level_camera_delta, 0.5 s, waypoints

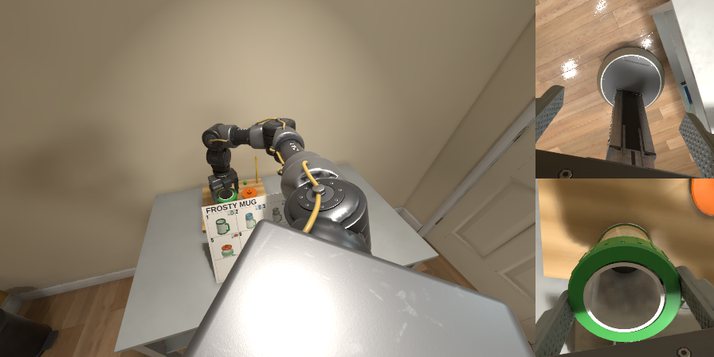R -185 608 601, -1 100 0, 82 0 57, 92. L -341 227 -89, 0 100 0, 39 0 92, 110. Base. Head -67 40. Camera 762, 0 65 76, 100 0 0

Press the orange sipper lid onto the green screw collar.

R501492501499499499514 L500500500 B500500500 E501500
